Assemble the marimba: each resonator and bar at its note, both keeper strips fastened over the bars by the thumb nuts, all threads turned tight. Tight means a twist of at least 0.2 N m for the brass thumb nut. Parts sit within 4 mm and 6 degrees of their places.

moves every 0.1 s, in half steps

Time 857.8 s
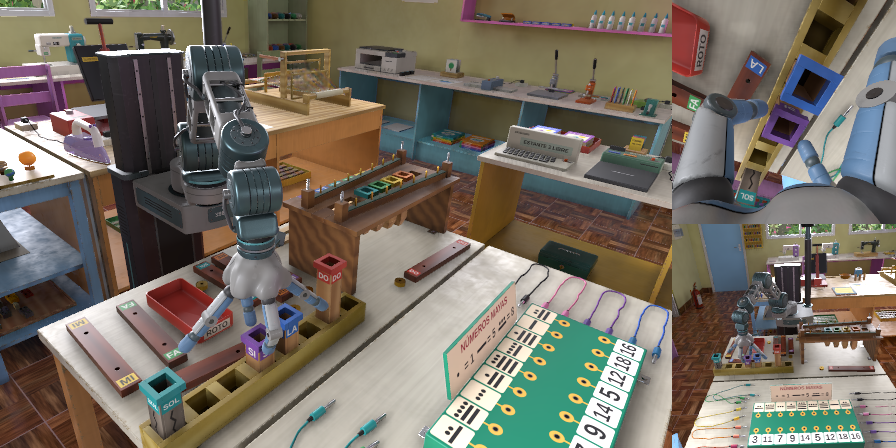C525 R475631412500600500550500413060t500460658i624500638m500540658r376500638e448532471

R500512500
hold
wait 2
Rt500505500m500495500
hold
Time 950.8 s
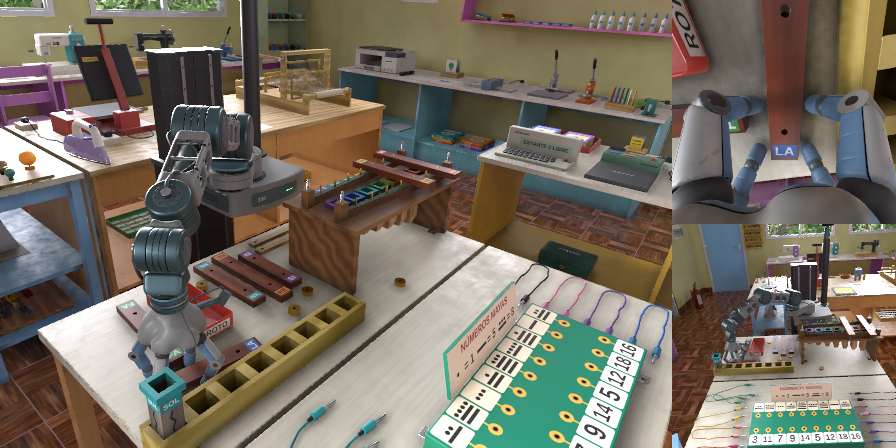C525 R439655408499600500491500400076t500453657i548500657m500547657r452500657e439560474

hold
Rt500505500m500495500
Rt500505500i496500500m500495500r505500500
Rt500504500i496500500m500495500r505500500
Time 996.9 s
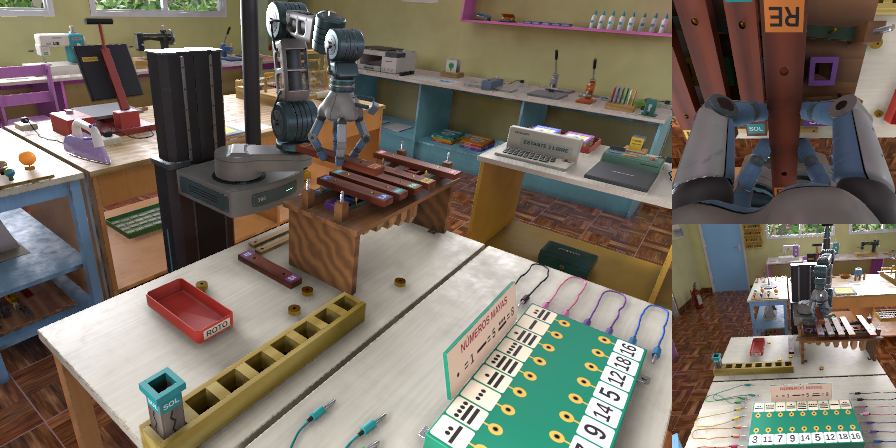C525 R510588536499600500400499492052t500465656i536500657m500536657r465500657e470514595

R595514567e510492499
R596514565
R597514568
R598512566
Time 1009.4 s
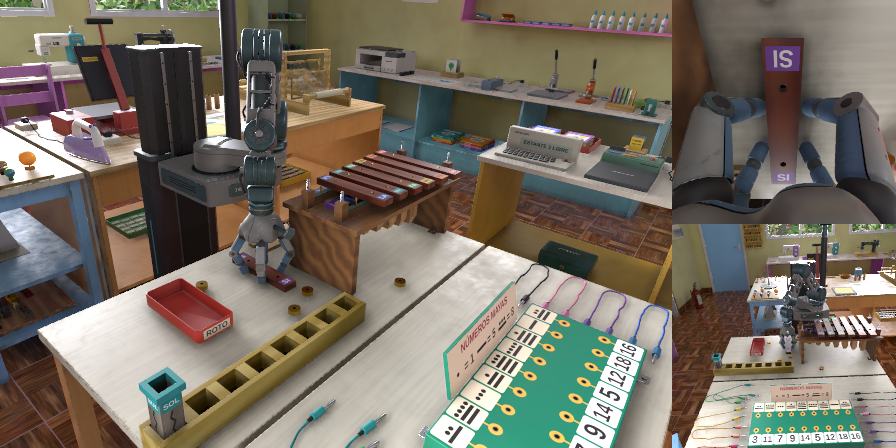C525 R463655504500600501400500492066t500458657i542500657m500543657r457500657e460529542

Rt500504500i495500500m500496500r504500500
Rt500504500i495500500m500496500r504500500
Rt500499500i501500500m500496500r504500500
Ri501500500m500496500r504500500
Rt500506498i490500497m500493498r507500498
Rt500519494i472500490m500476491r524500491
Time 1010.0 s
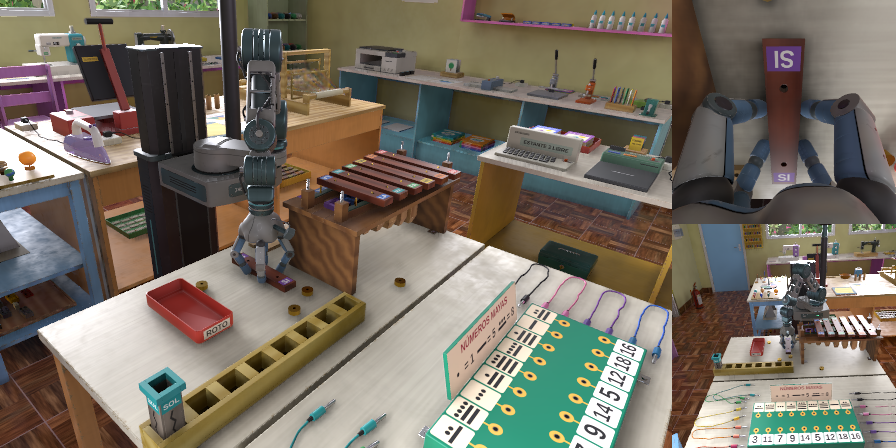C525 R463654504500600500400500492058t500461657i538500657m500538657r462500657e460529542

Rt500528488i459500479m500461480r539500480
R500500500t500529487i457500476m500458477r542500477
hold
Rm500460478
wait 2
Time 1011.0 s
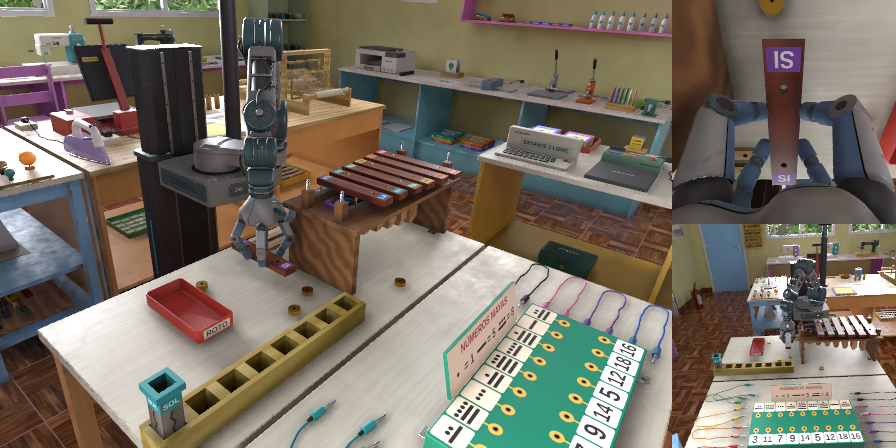C525 R463641504500600500400500492052t500464656i535500657m500536656r464500656e459523550

R504390500
R506388501
R509390501
R512390500
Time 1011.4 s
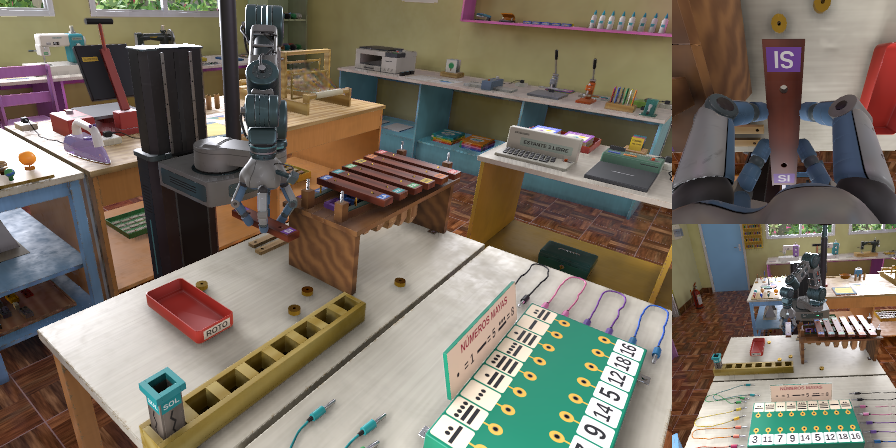C525 R465618504500600500400500492052t500464656i535500657m500536656r464500656e458516564

R515390502
R523392505
R533396504
R543402506
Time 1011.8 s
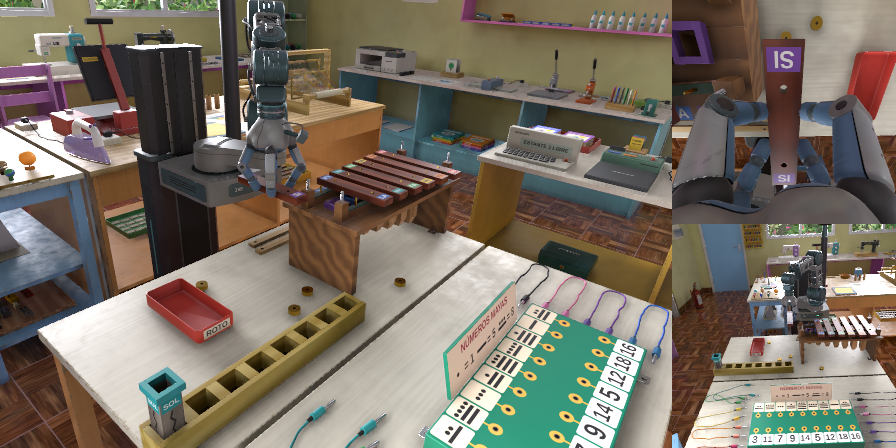C525 R470596505500600500400500492052t500464656i535500657m500536656r464500656e458514574

R563422509
R584446513500498500500
R601474516
R609492518
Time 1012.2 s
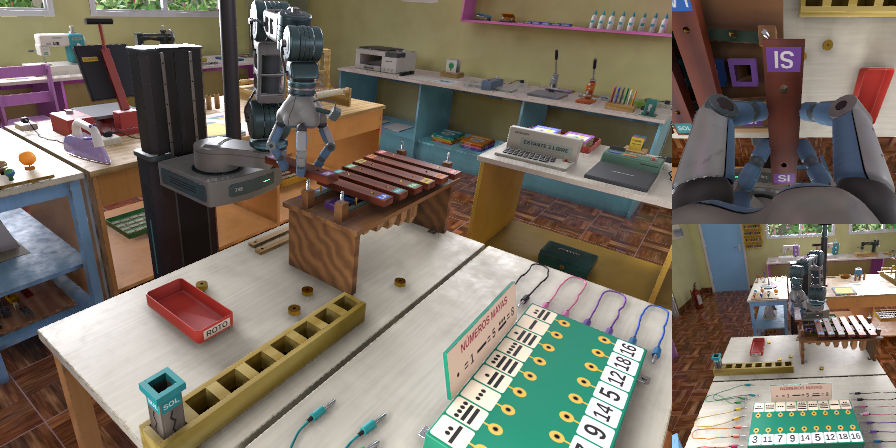C525 R488586508499600500400499492052t500464656i535500657m500536656r464500656e461514575

R606512519
R598528517t500527488i458501477m499460478r540501478
R575544512i458501477m499460478r540501478
R550550507i458501477m499460478r540501478
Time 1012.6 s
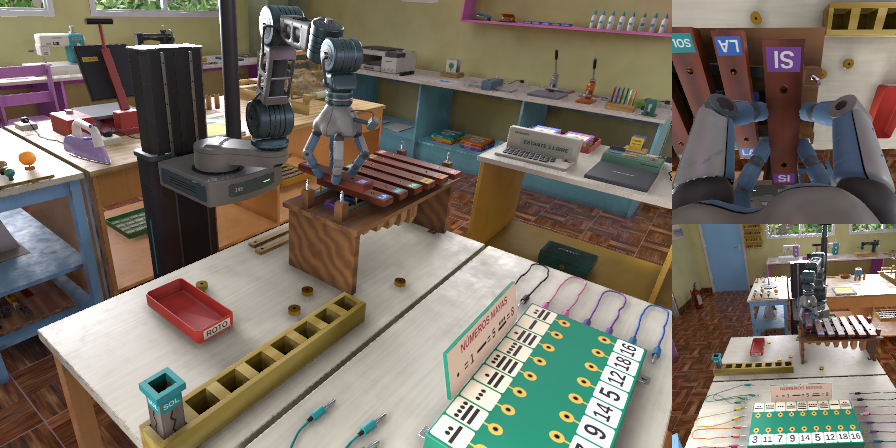C525 R507593511499600500400499492052t500464656i535500657m500536656r464500656e468516572

R524536503i458501477m499460478r540501478
Ri458501477m499460478r540501478
Ri458502477m499460478r540502478
Ri458502477m498460478r540502478
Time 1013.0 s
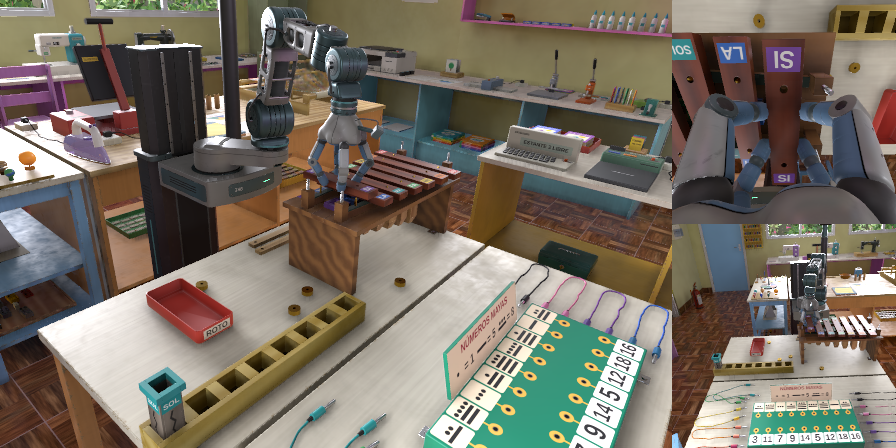C525 R509596512500600500400500491052t500464656i535500657m500536656r464500656e470517571

R500500500i458502477m498460478r540502478
R500504500i458502477m498460478r540502478
R497512501i458502476m498460478r540502478e505504503
R494522501i458502476m498460478r540502478
R496528502i458502476m498460478r540502478
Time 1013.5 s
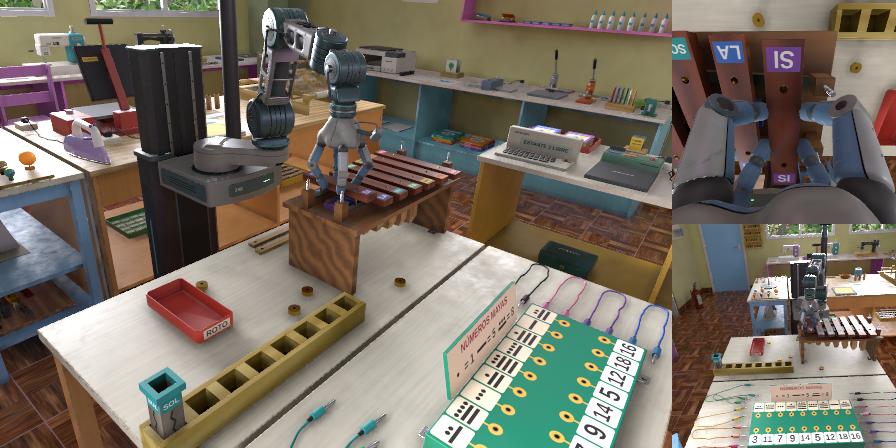C525 R508598512500600500400500492052t500464656i535500657m500536656r464500656e471518571

R500530500i458502477m498460478r540502478
R500530500i458502476m498460477r540502478
R500522500i458502476m498460478r540502478
Ri458502476m498460478r540502478
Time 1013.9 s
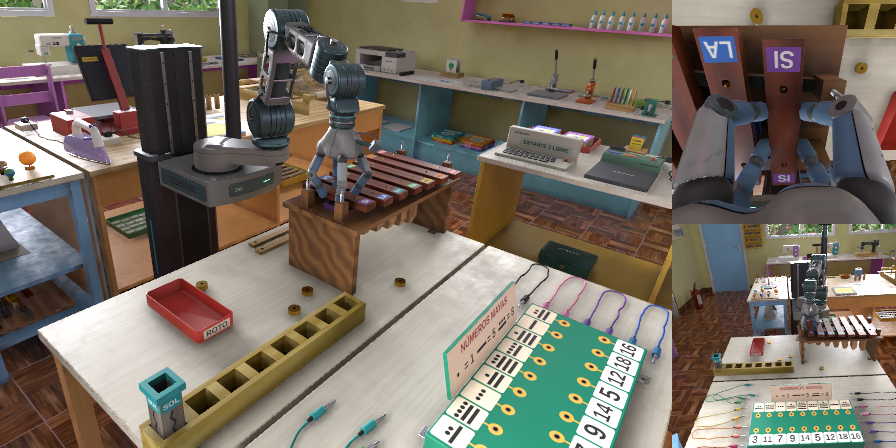C525 R508604512500600500400500491052t500464656i535500657m500536656r464500656e471518571

Ri459502476m498460478r540502478
R499504497i459502476m498460478r540502478
Ri459502476m498460477r540502477
Rt500521492i467502484m498468485r532502485
Rt500507498i488501496m499489496r511501496
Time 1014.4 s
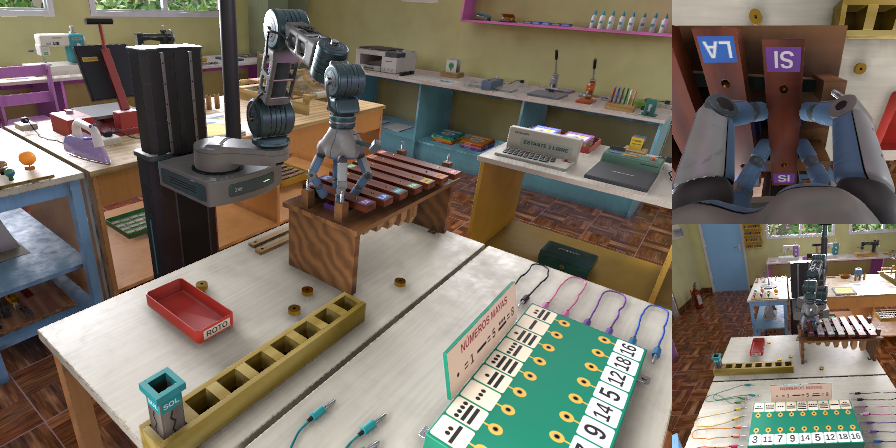C525 R508604512500600499400500491053t500464656i535500657m500536656r464500656e471518571

Rt500499500i501500500m500501500r499500500
Rt500497500i503500500m500503500r497500500
Rt500497500i503500500m500503500r497500500
hold
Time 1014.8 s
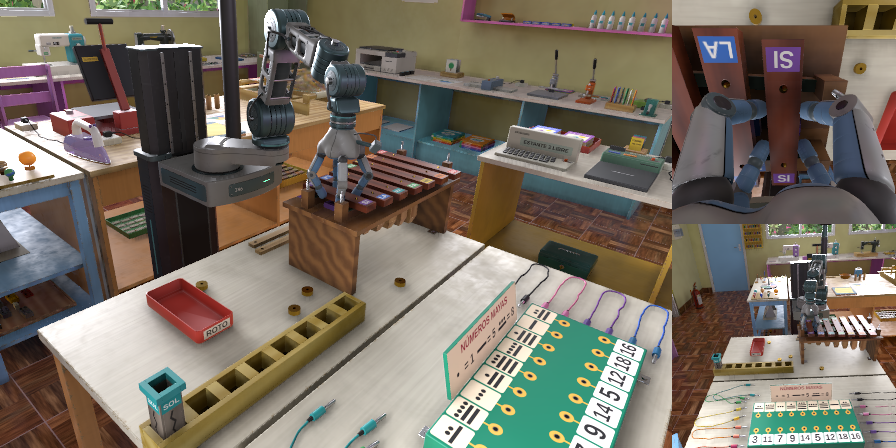C525 R508604512499600499400499491058t500460657i537500657m500537657r460500657e472518571

Rm500503500
Ri504500500
Rm500504500
Ri505500500m500505500
Ri505500500
Ri506500499m500506500
Rt500501499
Ri507500499
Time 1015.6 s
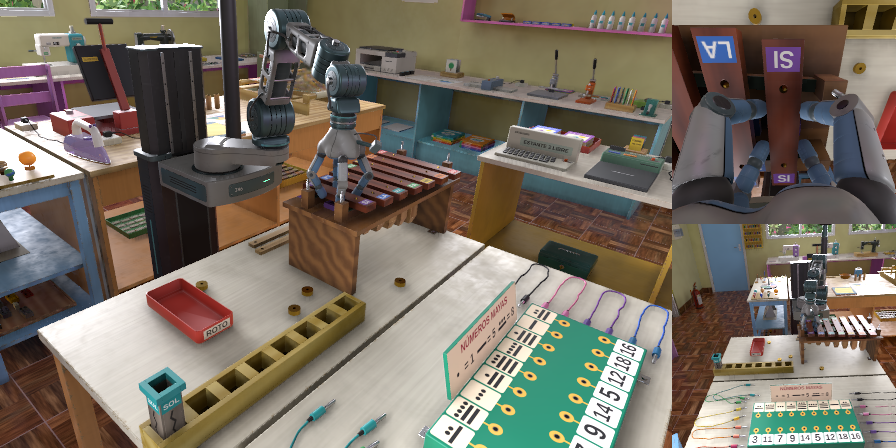C525 R508604512499600498400499491059t500460656i537500656m500537656r460500656e472518571

R498484496m500507500
R498448496i508500500
R498418496m500504500
R500408500t500499501i501500501m500499500r499500500
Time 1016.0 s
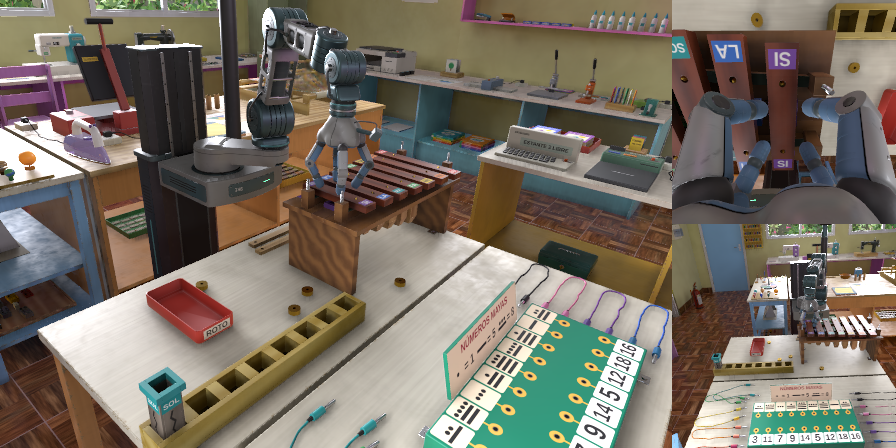C525 R508595512500600499400500492064t500460656i544500656m500544656r460500656e470517572

R502410501t500498502i499500501m500498501r498500501
R500410500m500499501
R498428499t500498501
R500464500r499500500
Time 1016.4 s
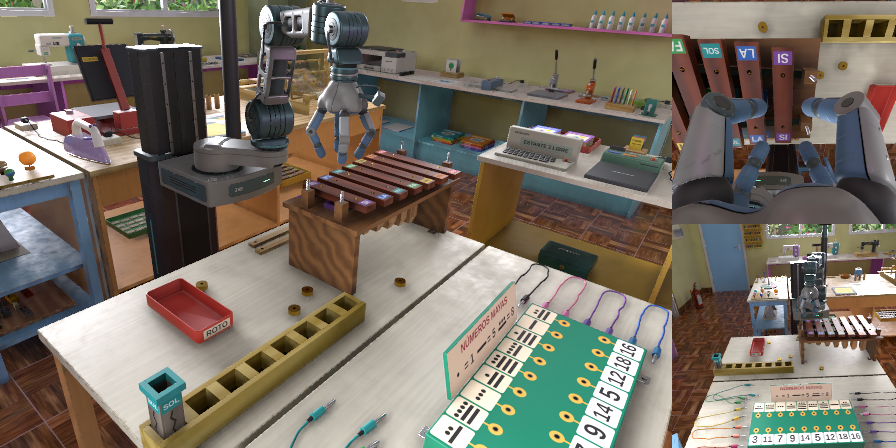C525 R508577512500600499400500492065t500458657i543500657m500543657r458500657e468516572

hold
hold
R498500499
hold
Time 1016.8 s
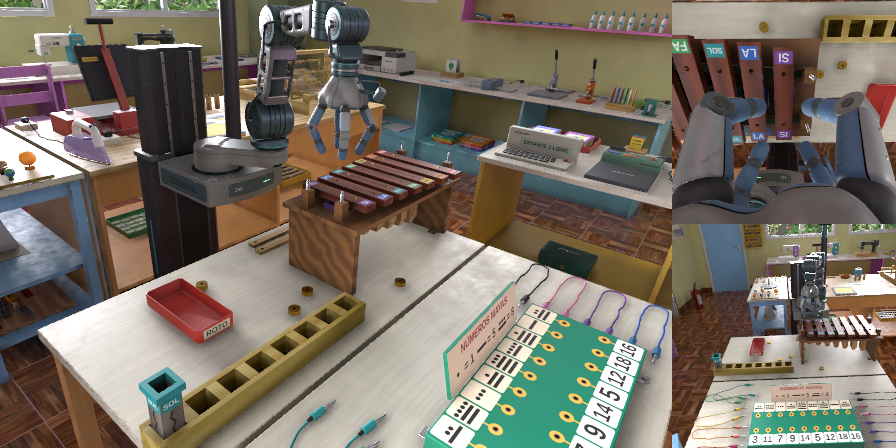C525 R508576512500600500400500491066t500457658i543500657m500543657r458500657e469516572

R501500498
R504500498
R507500497
R510498495e495498485
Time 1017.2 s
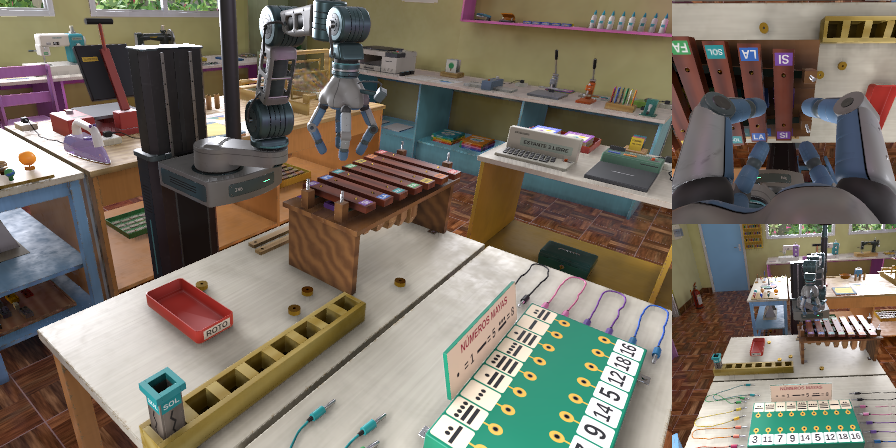C525 R509576511500600500400500491066t500457658i543500657m500543657r458500657e469517571

R513498494e492496479
R514500492e490496478
R513500494e490498475
R512500496e484498473
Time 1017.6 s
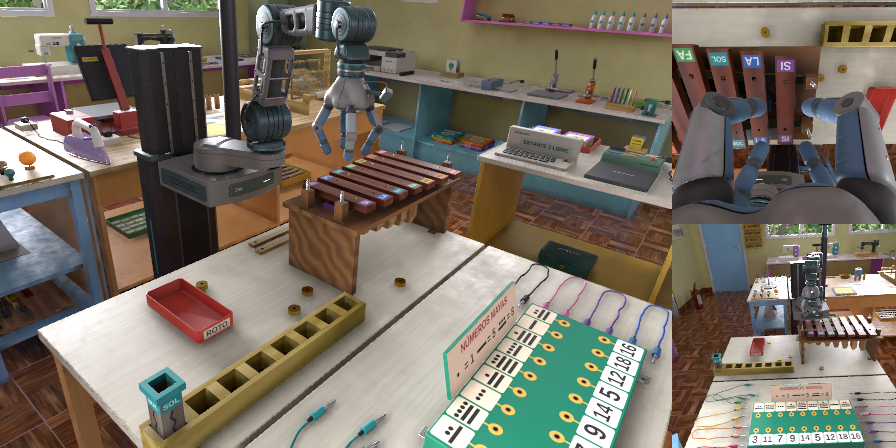C525 R512576510500600500400500492066t500457658i543500657m500543657r458500657e467516567

R509500494e479496470
Re476496471
Re470496472
R496500500e468496473
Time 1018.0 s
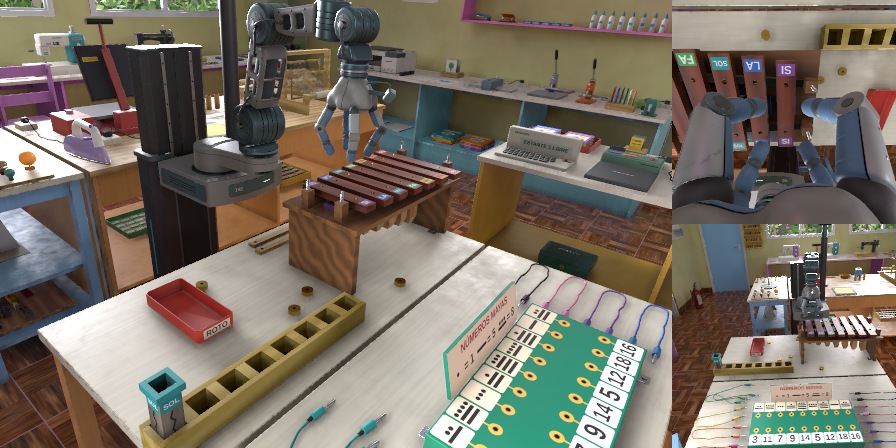C525 R513576510500600500400500492066t500457658i543500657m500543657r458500657e463515561

R492500502e465496476
R490500505e464498478
R489498507e465498480
R487498506e467498484
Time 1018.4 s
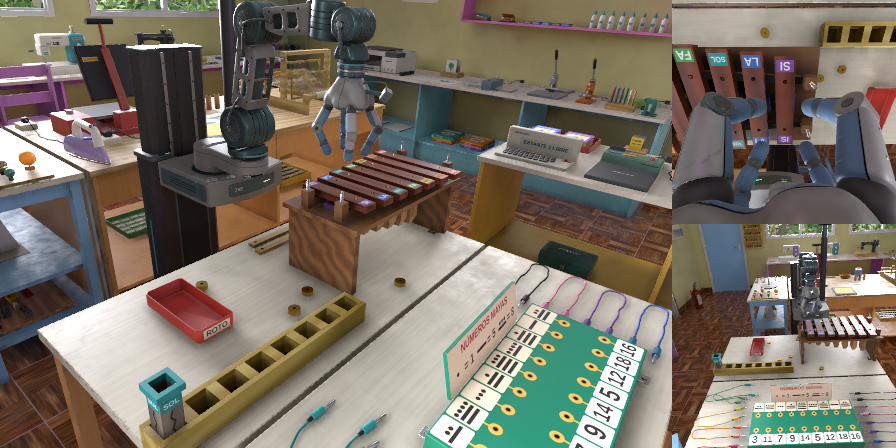C525 R511576510500600500400500492066t500457658i543500657m500543657r458500657e455515556

R487500506e471498486
R489502507e476500490
R492500505e483500494
R495500504e489500495
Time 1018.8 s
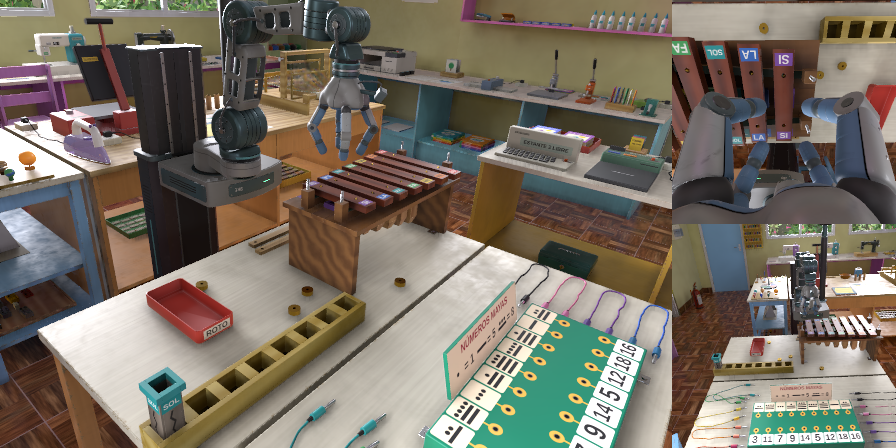C525 R509576512500600500400500492066t500457658i543500657m500543657r458500657e450514554

R497500501
hold
hold
hold
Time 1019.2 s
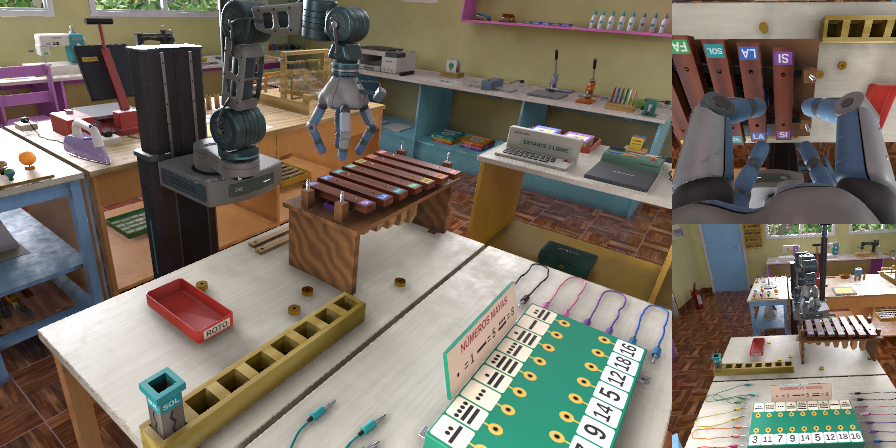C525 R508576512500600500400500492066t500457658i543500657m500543657r458500657e450514554

R493508526500484500500t500498500i502500500m500502500r498500500
R486518553500468500500
R484520568500460500500
R483520565500460500500
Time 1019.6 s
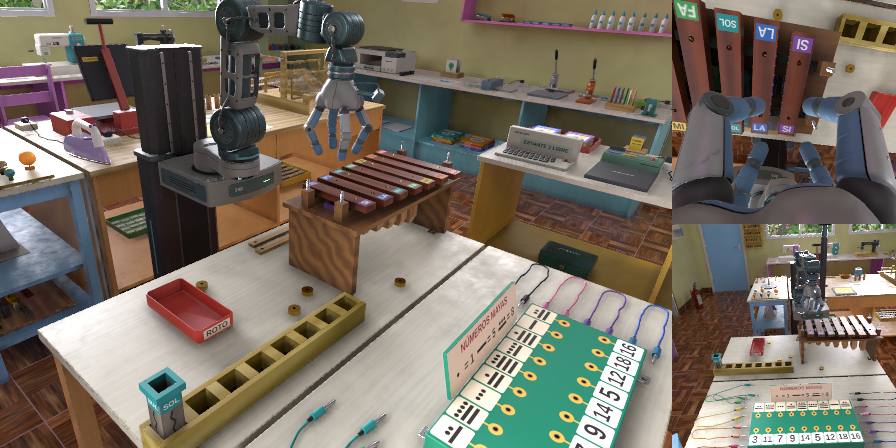C525 R506579521500600500404500473069t500456658i544500657m500544657r456500657e444513558

R484522563500460500500
R483522565500462500500
R482522567502462501500
R483522565502460501500
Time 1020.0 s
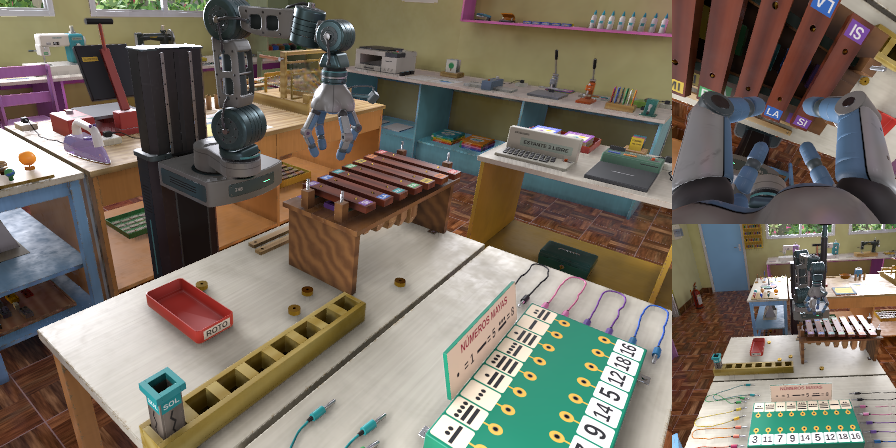C525 R502584534500600499415500447070t500456658i544500657m500544657r456500657e436513563

R484522563502460501500
R484522563502462501500
R483522565502462501500
R483520565501462498500
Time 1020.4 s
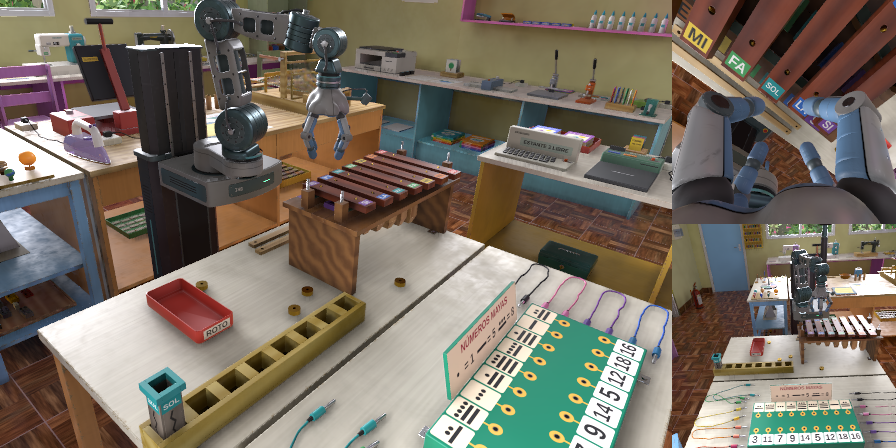C525 R499589548500600499434499425070t500456658i544500657m500544657r456500657e430514565

R484520563501460498500
R484522563502460501500e478506491
R484524563502462501500
R483524565502462501500
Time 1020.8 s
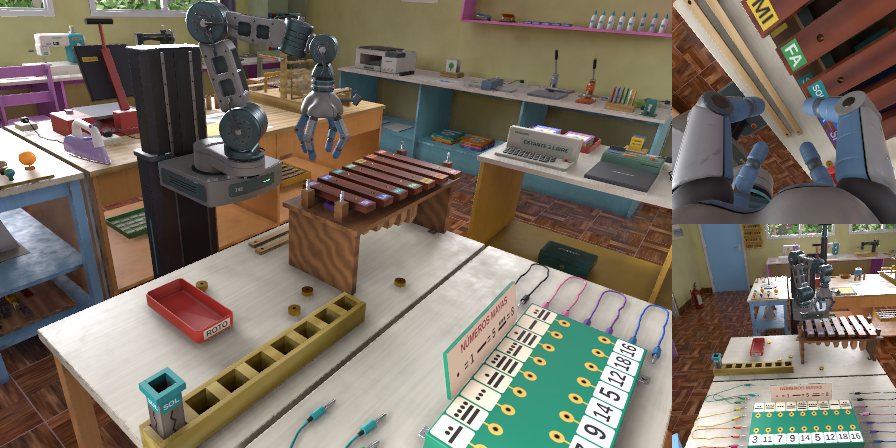C525 R495593561500600499458500409070t500456658i545500657m500544657r456500657e424516564

R483536565502462501500
R485554561500462500500
R486576553500466500500e517494480
R487594546503472499500e541484476
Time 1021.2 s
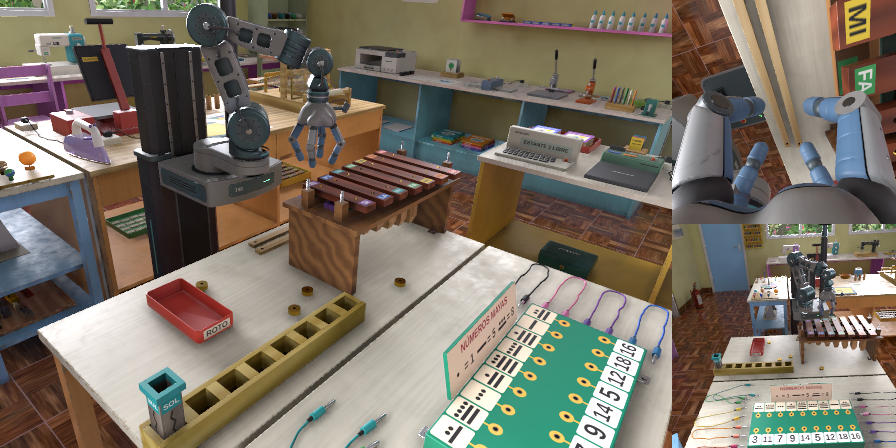C525 R492604574500600499484499401070t500456658i545500657m500544657r456500657e425517561

R490604539503478499500e563478485
R492608532503480499500e580482500
R491610530501482498500e589490516
R490608527501484498500e592506529
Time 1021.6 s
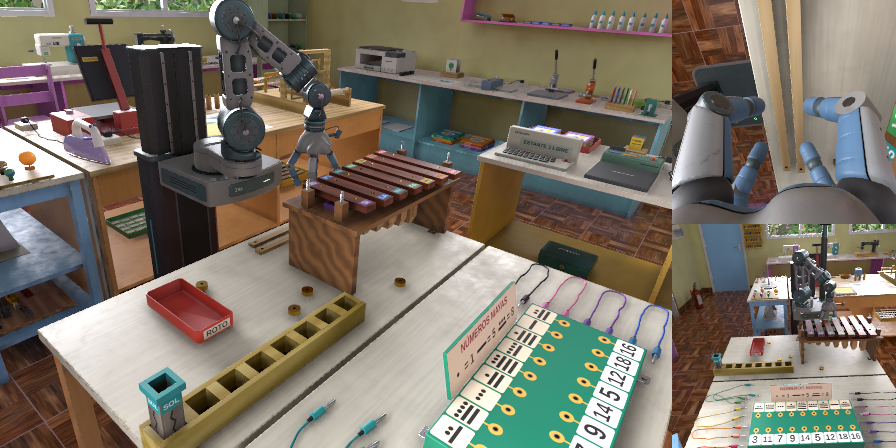C525 R490627582500600499500499400070t500456658i545500657m500545657r456500657e441513561

R492596524501486498500e583516538
R494578520503488499500e566524534
R498546511e536518518
R499516502501498498500
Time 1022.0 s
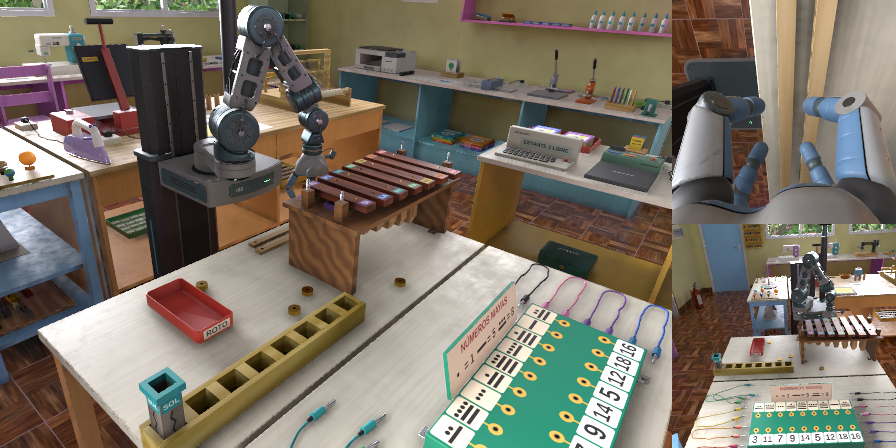C525 R489643586499600500508500400070t500456658i545500657m500545657r456500657e455517568

hold
hold
hold
Rt500511500i489500500m500489500r511500500
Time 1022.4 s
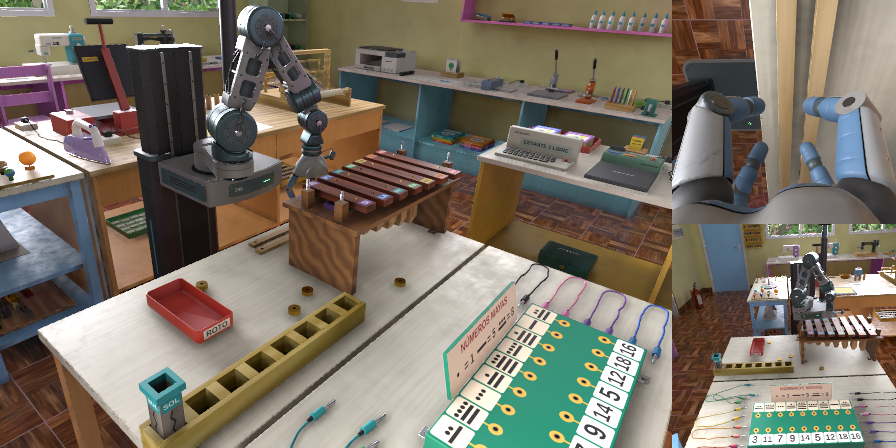C525 R489644586500600500509500400070t500456658i545500657m500545657r456500657e455517568

Rt500504499i495500499m500494499r506500499
Rt500514496i480500494m500479494r520500494
Rt500505500i496500500m500496500r504500500
Rt500502502i499500502m500499502r501500502
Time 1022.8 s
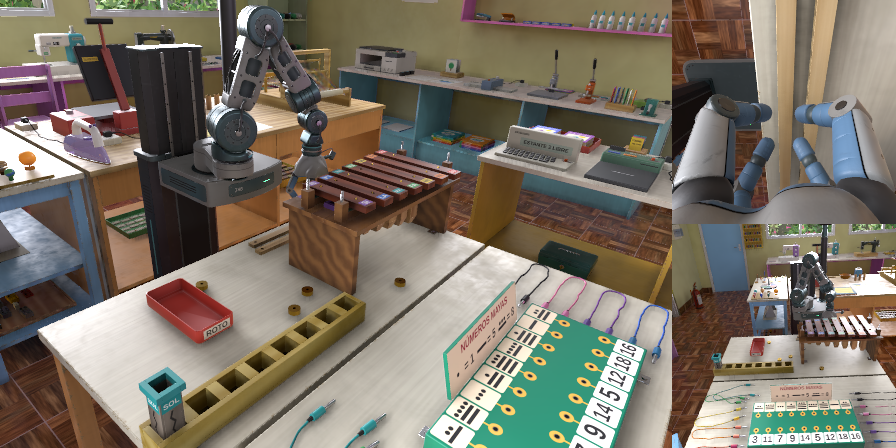C525 R489643586500600500508500400042t500468656i530500654m500530655r470500654e455517568

Rt500501501i498500501m500498501r502500501
Rt500514495i479500492m500479492r521500492
Rt500500499i500500501m500501501r499500501
Rt500496501
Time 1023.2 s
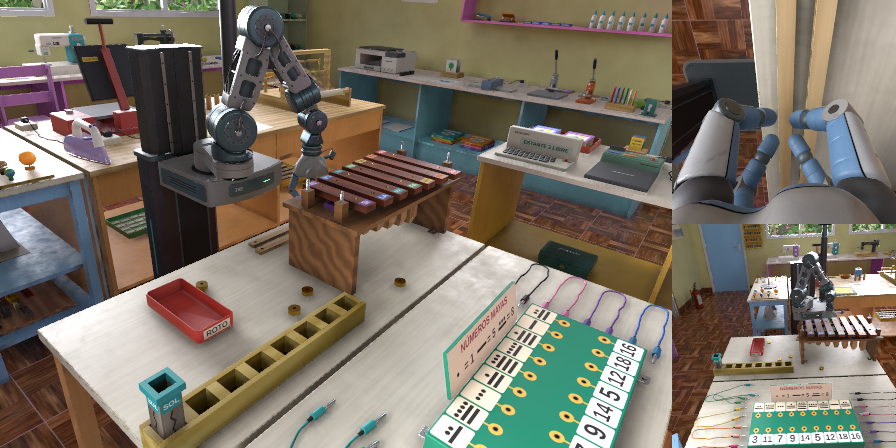C525 R489643586500600500508500400027t500475655i522500653m500521653r479500653e455517568

Rt500492503m500512504
hold
hold
R503514499r499500500
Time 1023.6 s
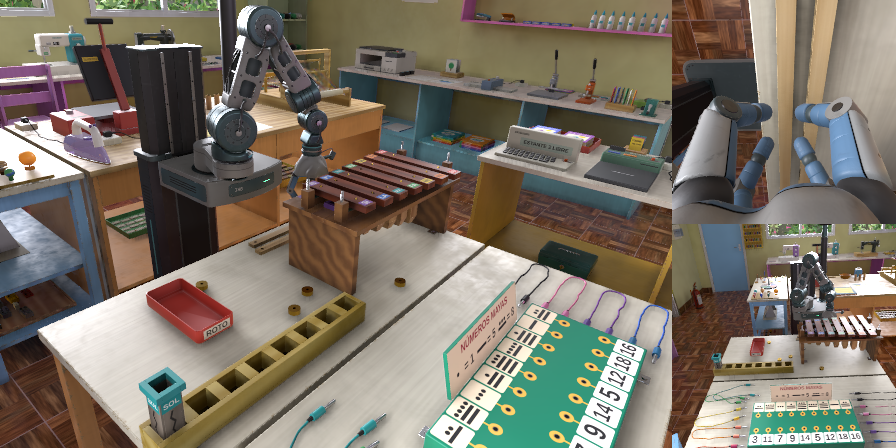C525 R489643586500600500508500400047t500467657i532500658m500533657r467500658e455517568

R504528498i501500500e524516508
R504538498
R501538498
R500534500
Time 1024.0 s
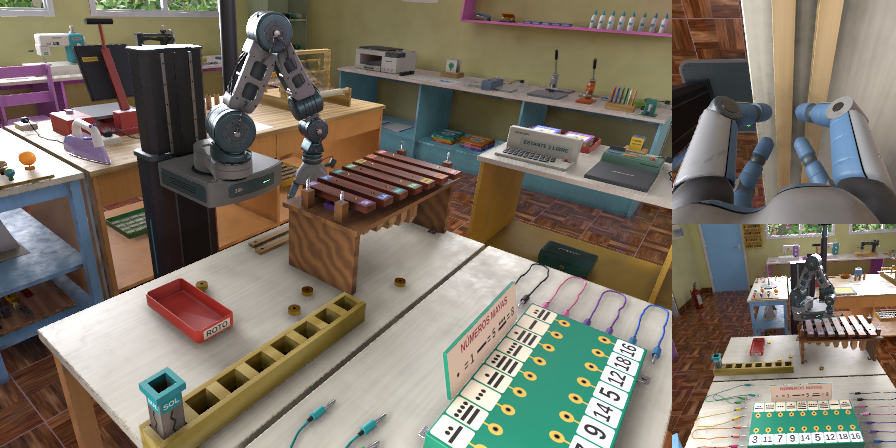C525 R489651585500600500508500400047t500467658i533500658m500533657r467500658e461520571

R500526500
R500514500
hold
hold
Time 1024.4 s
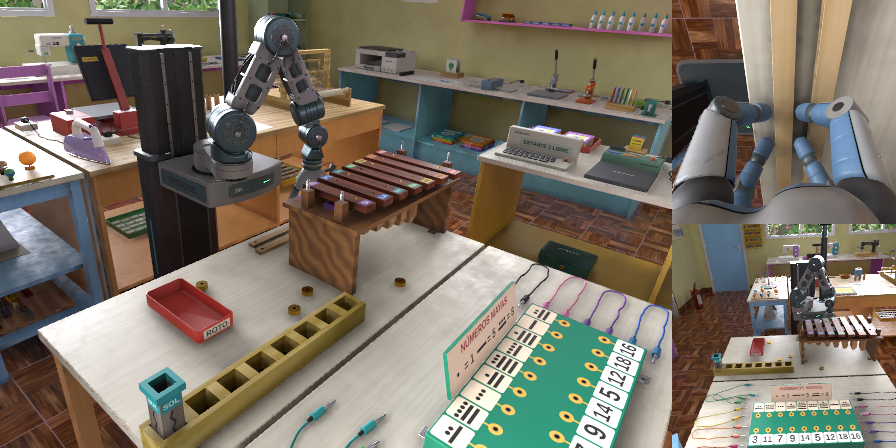C525 R489654585500600500508500400047t500467658i533500658m500533657r467500658e465522573

hold
Rt500505500i495500500m500495500r505500500
hold
Rt500505500i495500500m500495500r505500500
Rt500505500i495500500m500495500r505500500
Rt500503500i495500500m500495500r505500500
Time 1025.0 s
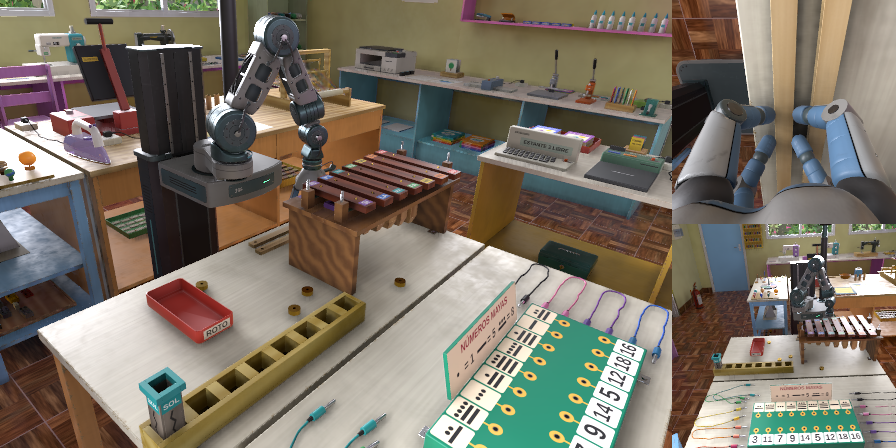C525 R489654585500600500508500400036t500473658i528500658m500527658r472500658e465522573

Rt500505498i492500497m500492497r508500497
Rt500516492i475500487m500476487r524500487
Rt500525486i462500476m500463476r538500476
Rt500524486i464500476m500464477r537500476
Ri466500477m500466477
Rt500523487i465500476r535500476
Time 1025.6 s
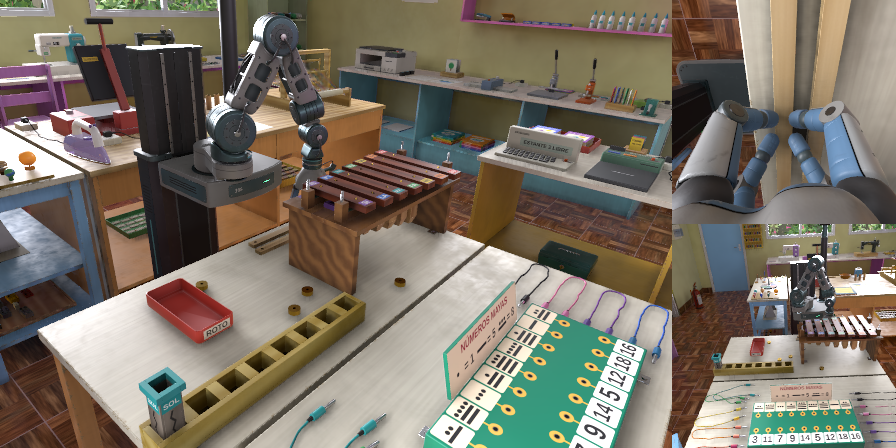C525 R489654585500600500508500400025t500478655i522500655m500522655r478500655e464522573

Rt500523486i465500475m500465476r536500475
hold
R501500498
R501478498e476490485
R504450498
R507422493
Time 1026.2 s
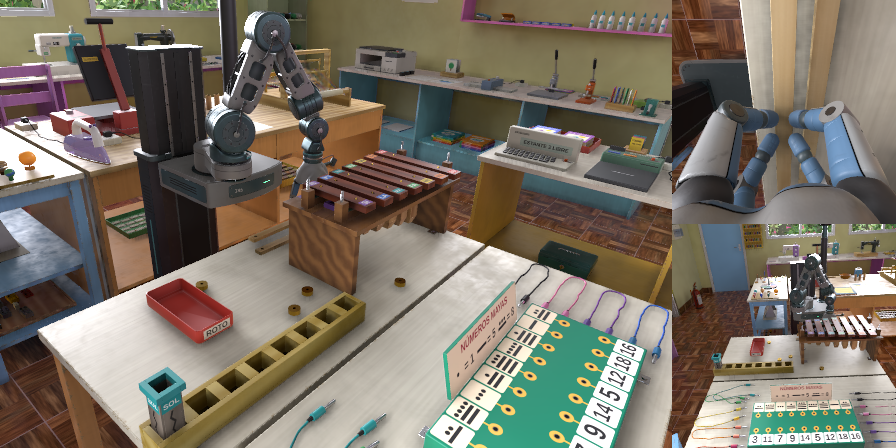C525 R490647585500600500508500400025t500478655i522500655m500522655r478500655e459520570

R514406490
R518400486
R521398482
R521400482
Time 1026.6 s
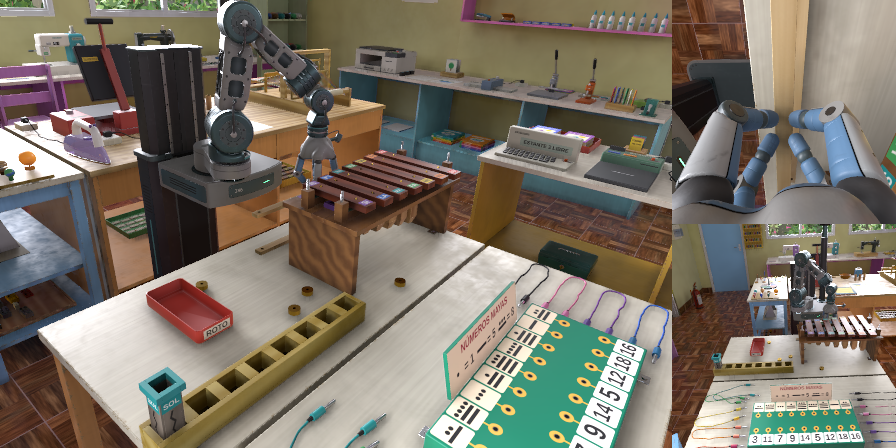C525 R494626582501600500509500400025t500478655i522500655m500522655r478500655e444515561

R523400482499498502500
R526402481
R531402477
R537406471500498500500
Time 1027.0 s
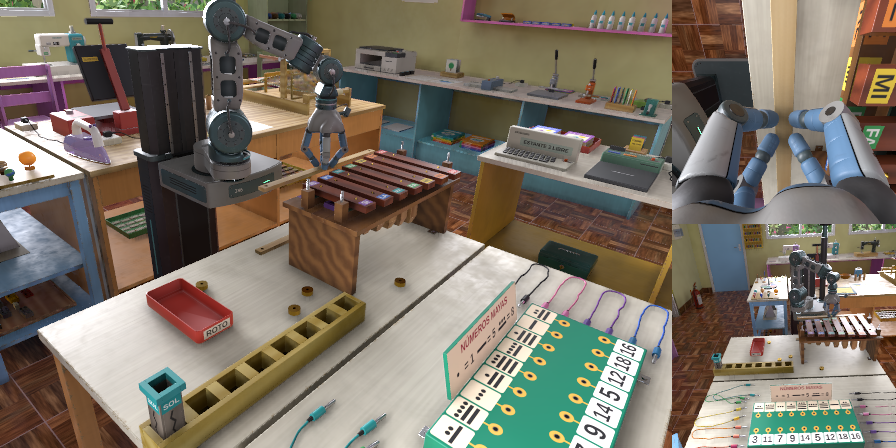C525 R499605577500600500510500400025t500478655i522500655m500522655r478500655e435514558

R543414465
R556430455499496502500e528502496
R568446448499496502500e549504497
R573462440500496500500
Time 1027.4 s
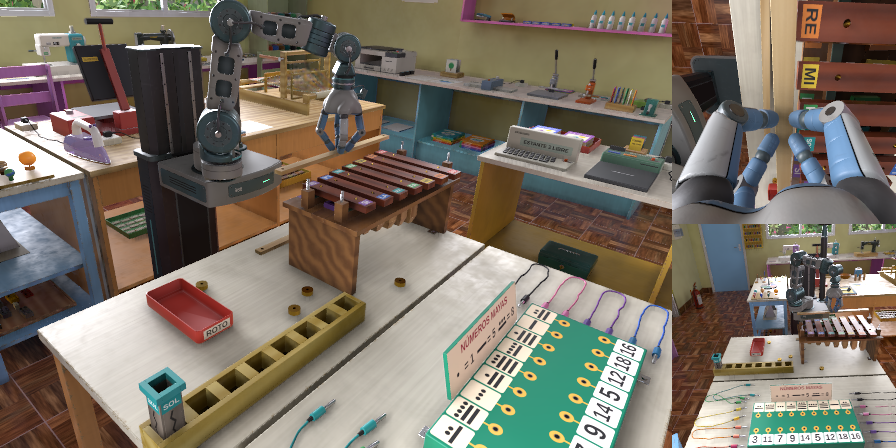C525 R511591567500600500512500401025t500478655i522500655m500522655r478500655e440514557

R578470440500496500500
R569478446
R554482456498498499500
R532490475
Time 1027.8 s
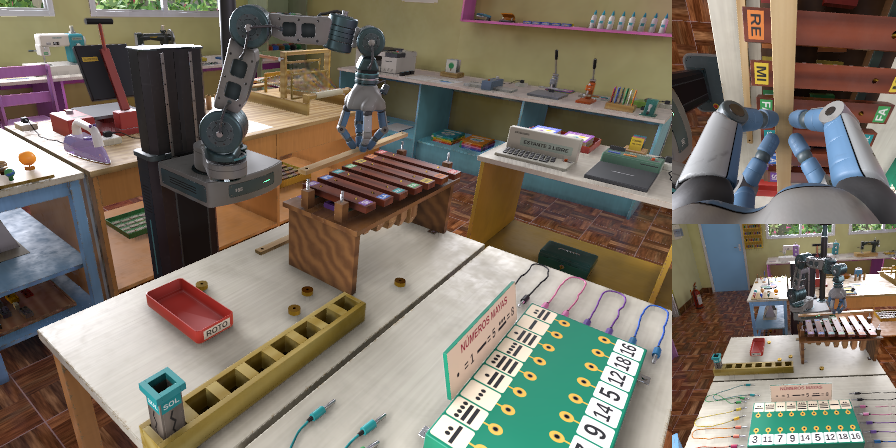C525 R524586557499600500515500401025t500478655i522500655m500522655r478500655e452516556

hold
hold
hold
hold
hold
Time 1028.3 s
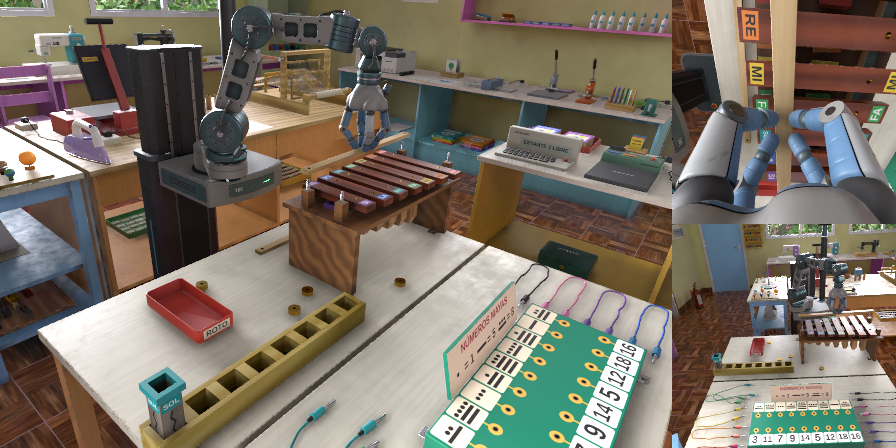C525 R525586557500600500515500401025t500478655i522500655m500522655r478500655e453517556

hold
R499500502
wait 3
R498506499
R499516497
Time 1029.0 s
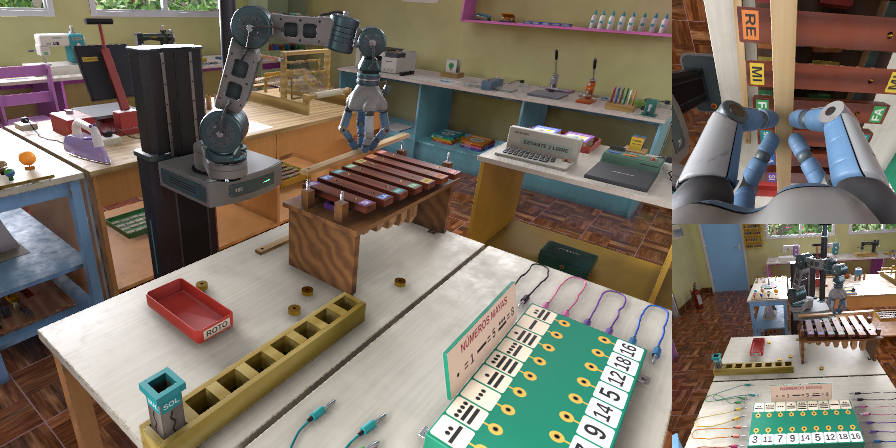C525 R524587557500600500515500401025t500478655i522500655m500522655r478500655e453517556

R499522497
R500524500
R497526501
R500528500
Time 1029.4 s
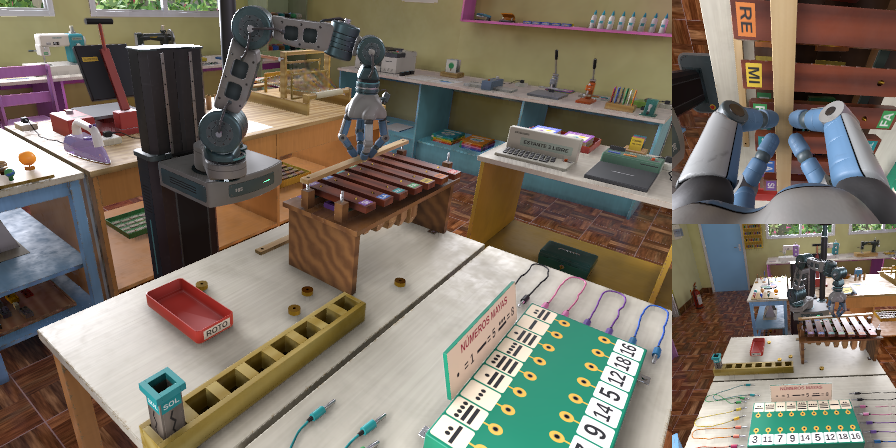C525 R524593557500600500515500401025t500478655i522500655m500522655r478500655e453517556

R500528500
R500524500
R500514500
hold
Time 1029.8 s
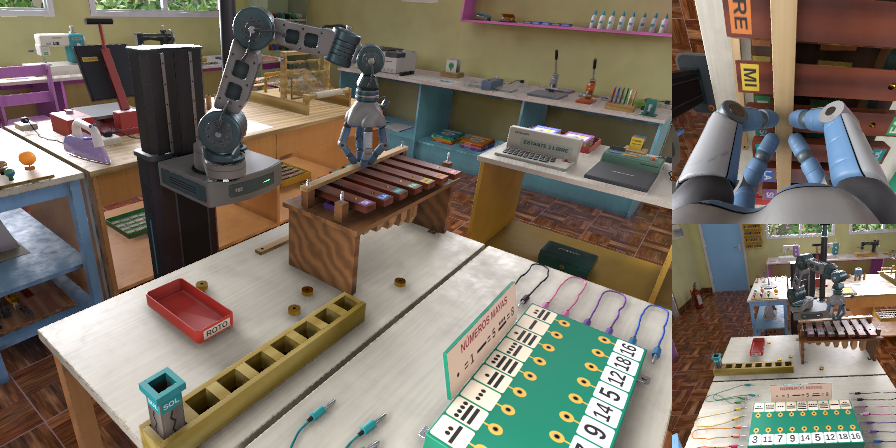C525 R524597557500600500515500401025t500478655i522500655m500522655r478500655e454517556

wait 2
Rt500522487i465500476r535500476
Rt500515491i474500484m500475484r526500484
Rt500501498i495500496m500495496r506500496
Rt500490502i510500502m500510502r490500502
Rt500488503i513500502m500513502r488500502
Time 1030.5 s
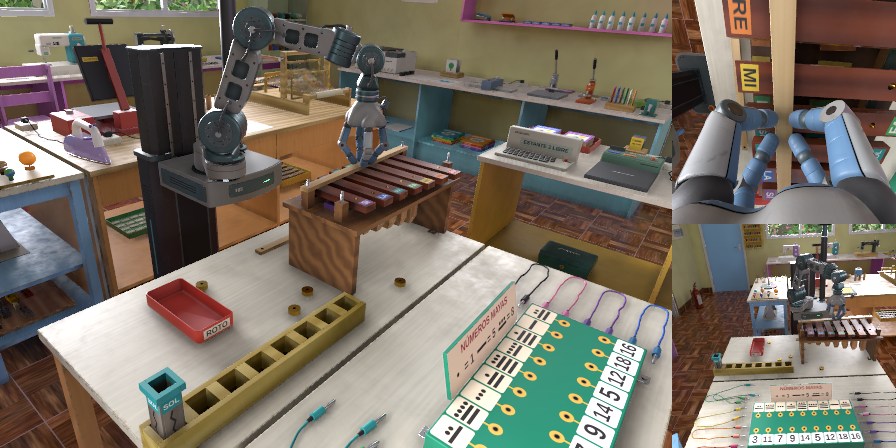C525 R524597557500600500515500401027t500476655i522500655m500522654r477500655e454517556

Rt500489503i514500503m500514503r486500503
Rt500496501i507500501m500507501r493500501
Ri502500501m500502501r498500501
Rr501500500
Rm500499500
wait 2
